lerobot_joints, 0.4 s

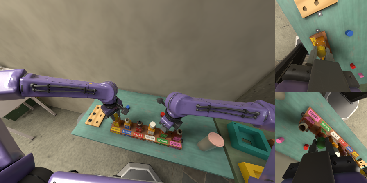R joints 105 51 82 134 -48 -104 -109, 342 -125 880, 0 0 -100, -70 71 0, 29. L joints 140 43 45 129 -44 -76 138, 383 157 879, 0 0 -100, 77 -64 0, 28. Torso joints 643. Base. Head 5 46. Camera 130 7 1360, 69 6 -72, 9 -100 0
{"right_j1.pos": 104.8, "right_j2.pos": 50.9, "right_j3.pos": 82.0, "right_j4.pos": 134.4, "right_j5.pos": -48.2, "right_j6.pos": -104.1, "right_j7.pos": -109.3, "right_grip.pos": 30, "left_j1.pos": 139.9, "left_j2.pos": 42.6, "left_j3.pos": 44.5, "left_j4.pos": 128.6, "left_j5.pos": -43.6, "left_j6.pos": -76.5, "left_j7.pos": 137.9, "left_grip.pos": 30, "t1.pos": 642.9, "forward.pos": 0.0, "left.pos": 0.0, "turn_left.pos": 0.0, "pan.pos": 5.0, "tilt.pos": 46.1}

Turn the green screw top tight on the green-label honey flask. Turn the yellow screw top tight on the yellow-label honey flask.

{"right_j1.pos": 109.7, "right_j2.pos": 50.2, "right_j3.pos": 77.3, "right_j4.pos": 134.4, "right_j5.pos": -48.2, "right_j6.pos": -100.2, "right_j7.pos": -85.6, "right_grip.pos": 24, "left_j1.pos": 135.1, "left_j2.pos": 45.8, "left_j3.pos": 49.4, "left_j4.pos": 128.6, "left_j5.pos": -45.3, "left_j6.pos": -81.2, "left_j7.pos": 115.0, "left_grip.pos": 25, "t1.pos": 643.0, "forward.pos": -0.1, "left.pos": 0.0, "turn_left.pos": 0.0, "pan.pos": 5.1, "tilt.pos": 46.0}
